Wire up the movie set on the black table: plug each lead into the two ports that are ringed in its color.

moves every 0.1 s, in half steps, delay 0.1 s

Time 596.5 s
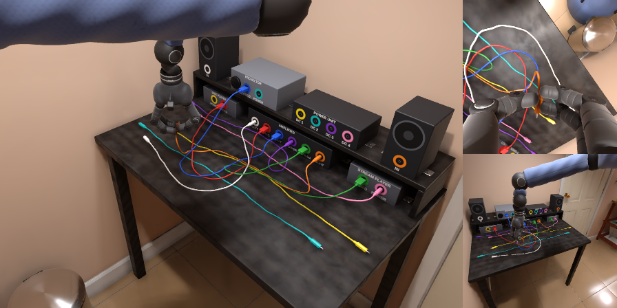C536 R462661497499600509400498505000t500487659i515509659m485511660e516537403

R580486428497526500500
R583486433498524499500
R588482440498522499500
R590478444498520499500
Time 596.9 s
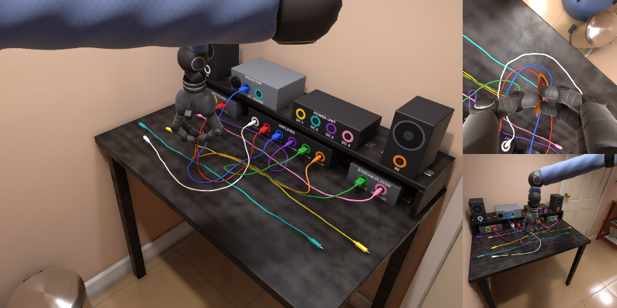C536 R483659480501600508404498526000t500487659i515509659m485511660e522531378

R590478444498518499500
R591480447498518499500
R592480448498518499500e505490435
R592478448498518499500t500519487i500485492m500482490e503494438
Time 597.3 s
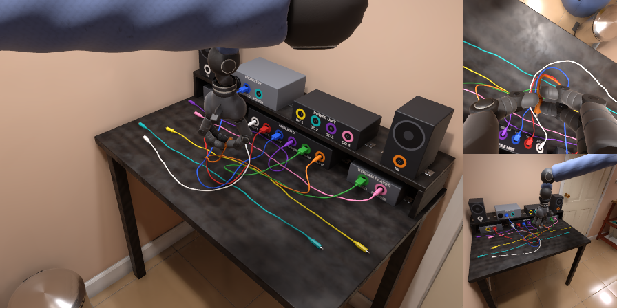C536 R503655468502600507408499540000t500487659i515509659m485511660e524527362

R595478450498518499500t500517488i500487492m500484491e501492444
R596478453498516499500i500487492e499490456
R596480456498514499500e499492463
R598480460498514499500e498492473
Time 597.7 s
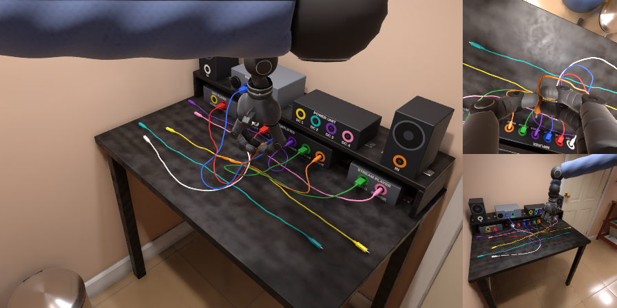C536 R525650458503600506414499551001t500487659i515509660m485511661e524525350

R600482464500514497500e499494476
R600482467500514497500t500519487i500486491m500483490e499496482
R600480467498512499500e500500490
R602480468500512500500e500498500
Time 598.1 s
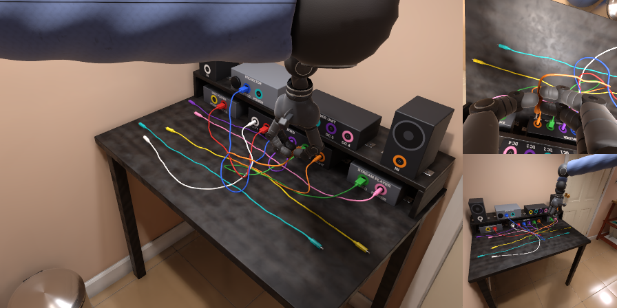C536 R545648452504600505419500559001t500487659i515509660m485511661e523524346

R602482471501510498500t500521485i500484490m500481489e501498506
R602484471500510497500
R602488474500508497500t500523483i500482488m500479487
R594490478500506497500t500524482i500481488
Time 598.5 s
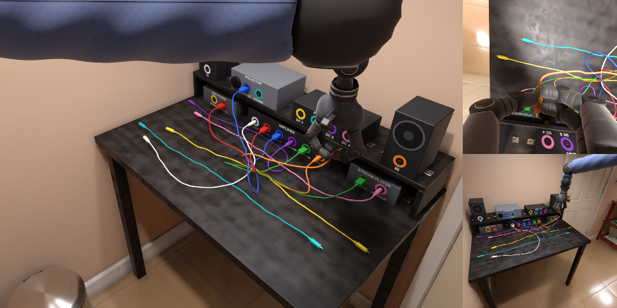C536 R568644445503600505424499565000t500487659i515509660m485511661e523523345

R558494485
hold
Rt500523484i500482489
Rt500520486i500485490m500482489
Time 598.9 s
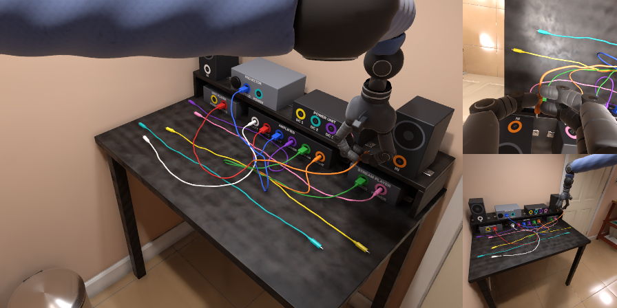C536 R582644442504600505426500567000t500487659i515508660m485511661e523523348

R497496498t500518488i500487492m500483491
hold
R498498499
hold
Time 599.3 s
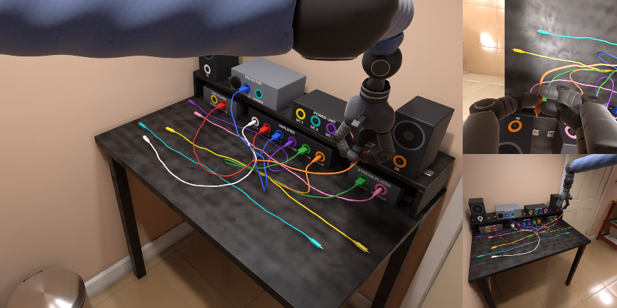C536 R581644442505600505426500567001t500487659i515509660m485511661e523523348

hold
hold
R543502493
R586510491499498502500e503522574
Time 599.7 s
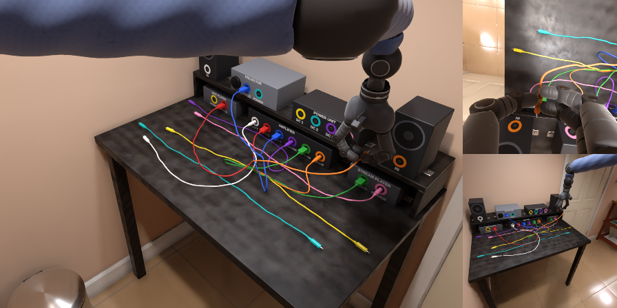C536 R585644442505600505426500567001t500487659i515509660m485511661e524523351

R586526494
R564540500t500520486i500484490m500482489
R537536501500498497500t500522484i500483489m500480488
R513526500t500524482i500481487m500478486
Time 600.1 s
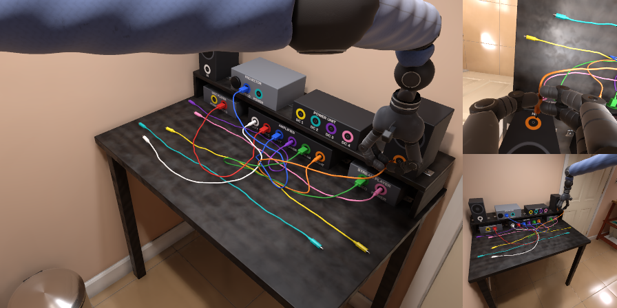C536 R600652442503600504425500566000t500487659i515509660m485511661e524527364

R500514497
R498506496t500523483i500482488m500479487
Rt500521485i500484490m500481489
hold
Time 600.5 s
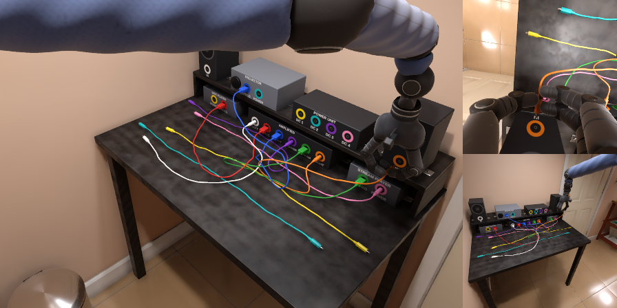C536 R601655442504600504425500566000t500487659i515509660m485511661e524528365

Rt500520486m500482489
Rt500518488i500486492m500483491
hold
hold
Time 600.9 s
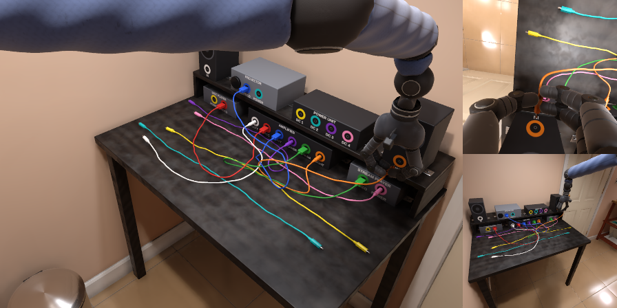C536 R601655442504600504425501566000t500487659i515509660m485511661e524528365

hold
hold
R495496496
hold
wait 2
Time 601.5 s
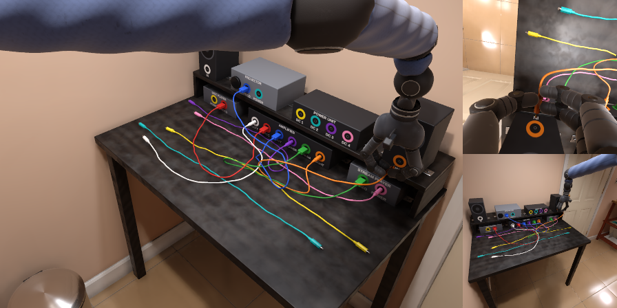C536 R601655442504600504425501566000t500487659i515509660m485510661e524527365

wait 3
R502494504
R508494509
R508496512
R511496511500498500500
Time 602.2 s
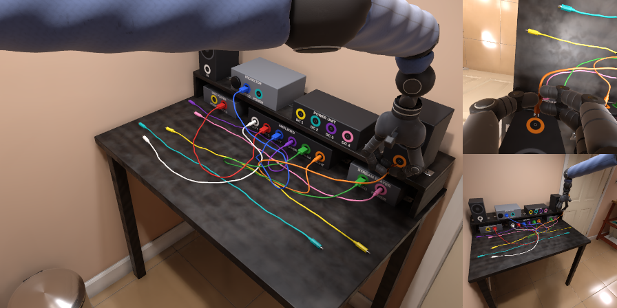C536 R602655443504600504425500566000t500487659i515508660m485510661e524528367

R510494510
R508494509
R503498505501500498500
R502502501
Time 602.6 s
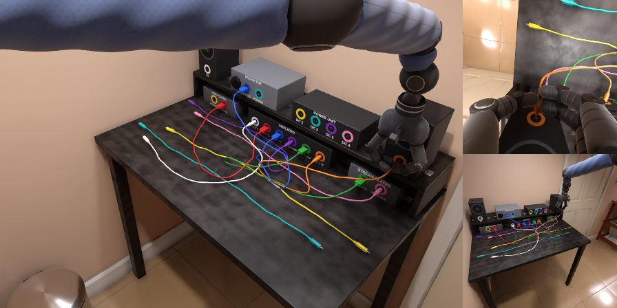C536 R605655446504600504424500565000t500487659i515508660m485510661e523530372

hold
R498500499
R498500499
R500500500
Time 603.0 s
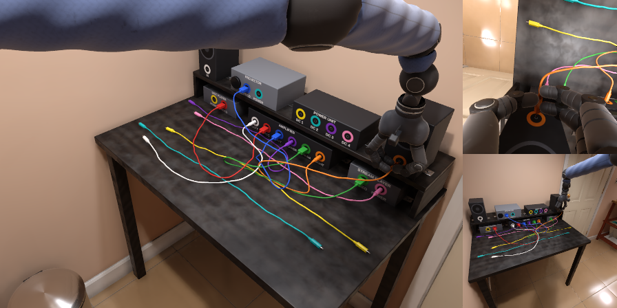C536 R605656447504600504424500565000t500487659i515508660m485510661e523530373

hold
R500496500t500520486i500485490m500482489
R502496501t500522485i500483489m500480488
R502494504t500524482i500481487m500478486
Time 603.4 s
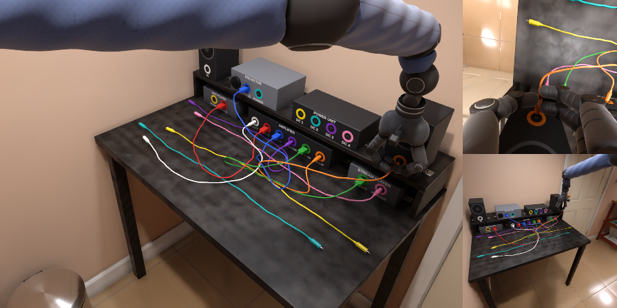C536 R606656447504600505424500565000t500487659i515508661m485511661e523530374

Rt500525482
hold
Rm500477486
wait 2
R502496501
R503496505
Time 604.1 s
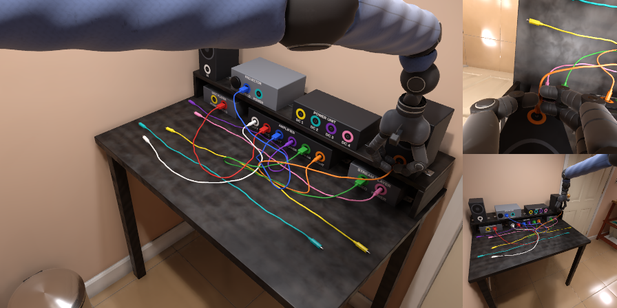C536 R606656447504600504424500565000t500487660i515509661m485511661e523531375

R505496507
R505494507
R507494508
R510494510
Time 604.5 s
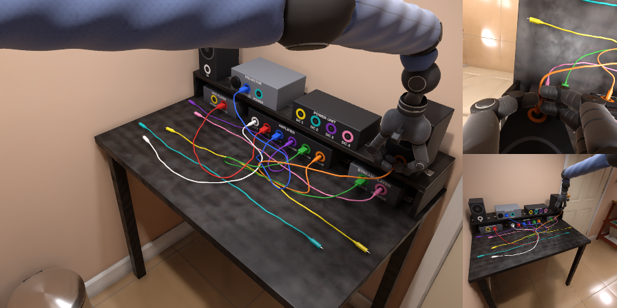C536 R607655448504600504424500565000t500487660i515509661m485511662e522532378

R510494513
R512496514
R512496514t500525481i500479487m500476485
R513498516
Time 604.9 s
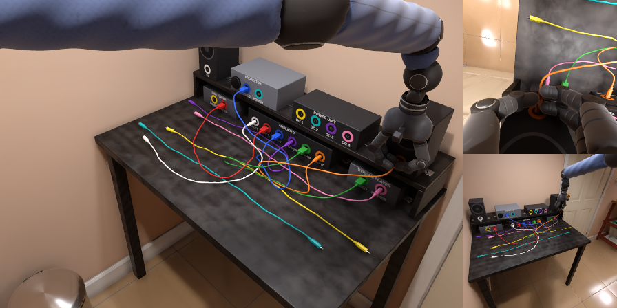C536 R608655449504600504424500565000t500487660i515509661m485511662e522533380

R515498517
hold
R498500499500500500500
hold
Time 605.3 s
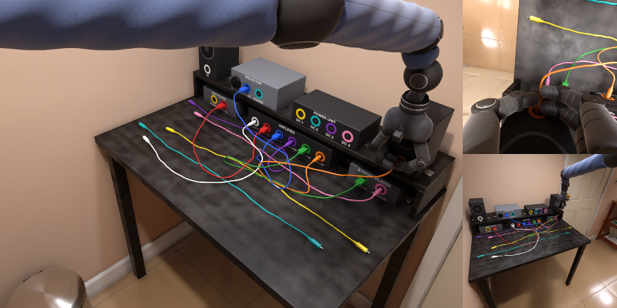C536 R608655449504600504424501565000t500488660i515509661m485511662e522533381

R500500500
hold
hold
hold
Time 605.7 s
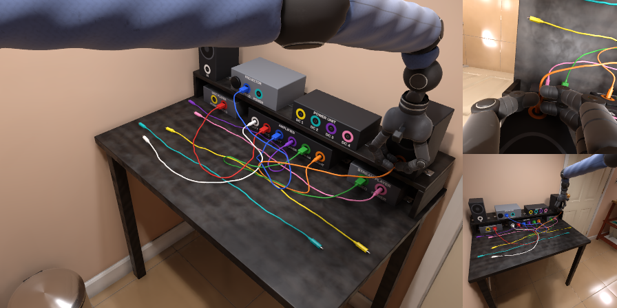C536 R608655449504600504424501565000t500488660i515509661m485511662e522532380

R497494498
hold
hold
hold
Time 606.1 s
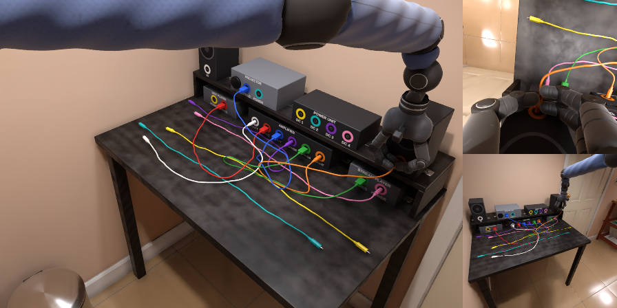C536 R608655449504600503424501565000t500488660i515509661m485511662e522532380

R495492496
hold
hold
R495494496
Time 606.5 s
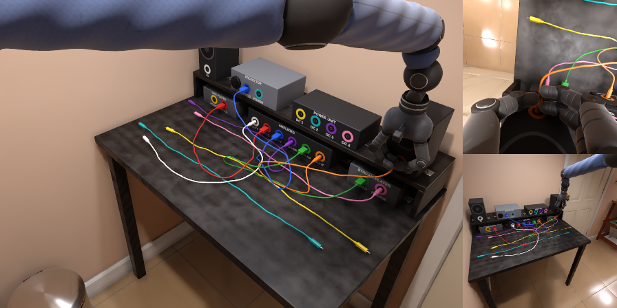C536 R608655449504600503424500565000t500487660i515509661m485511662e522532379

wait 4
Rt500525480i500479486
Rt500519485i500485490m500482488
Rt500505494i500499496m500496495
Rt500493499i500509499m500507498
Rt500491499i500511499m500509498
Rt500491500i500510500m500509499
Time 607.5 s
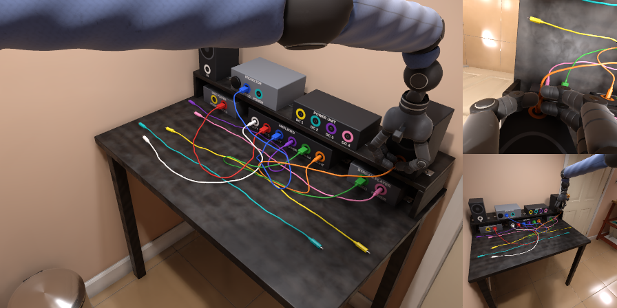C536 R608655449504600503424501565003t500486659i515511660m485513660e522532379

Rt500496499i500505500m500504500
hold
R496494499t500501500
R494482495i500499500
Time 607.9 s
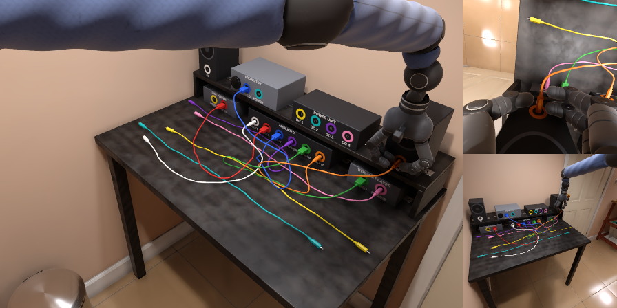C536 R608655449504600504424500565019t500478658i515520660m485520660e522532379

R489468489500502500500
R479458475500512500500
R470454464500524500500
R470464461502532501500
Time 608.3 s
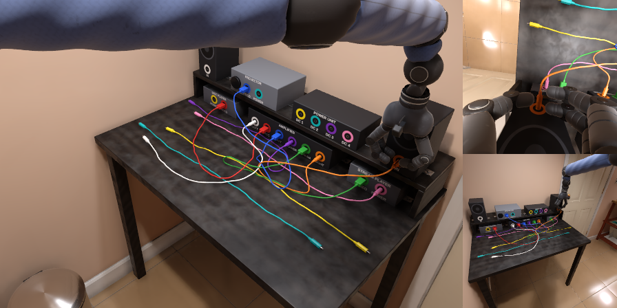C536 R605648445505600503429501570018t500479659i515519660m485520660e523528367

R473480463502534501500
R478490470500536500500
R480492474499536502500
R483494476500536503500
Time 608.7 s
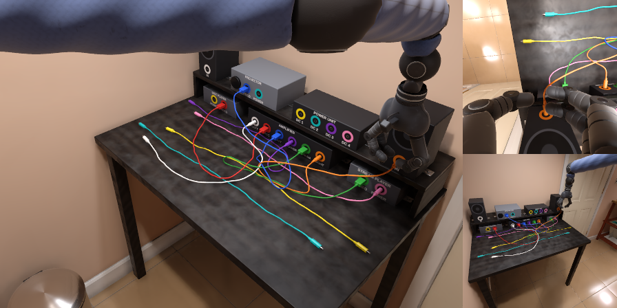C536 R600644439506600503447501584018t500479659i515519660m485520660e524525359

R485496478502534501500
R489496476500534500500e501508496
R487498477500536500500e501514496
R488500480502536501500e499508502
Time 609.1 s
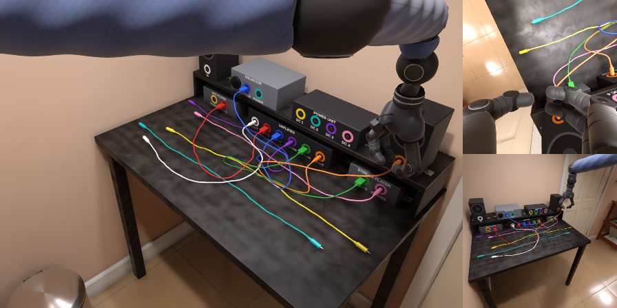C536 R598644434506600501475500597018t500479659i515519660m485520660e524525352

R489500479502536501500e499508502
R489498479500536500500e499508502
R488498480500534500500
R488498480500534500500
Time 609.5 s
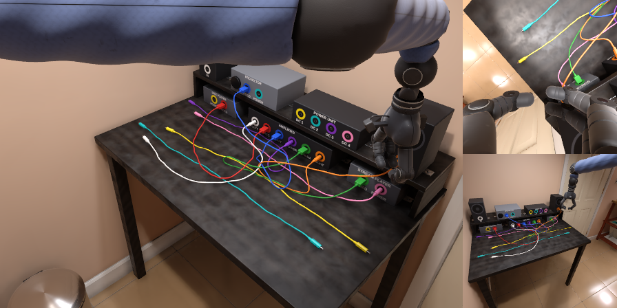C536 R596644430506600500499500600018t500479659i515519660m485520660e523526348

R488498480500536500500
R488498480500536500500
R488500480502534501500
R489500479502534501500
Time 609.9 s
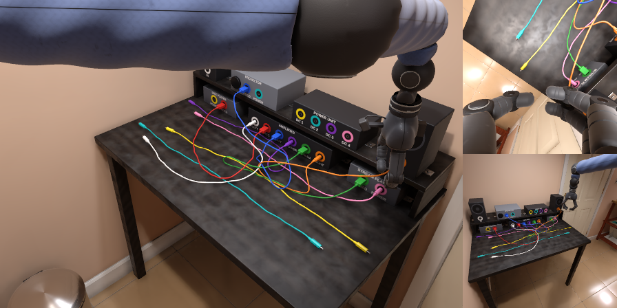C536 R593645425506600499529500596018t500479659i515519660m485520660e523526343

R489498479500536500500e499490507
R488498480500536500500
R488500480500536500500
R489502479500536500500e500498503
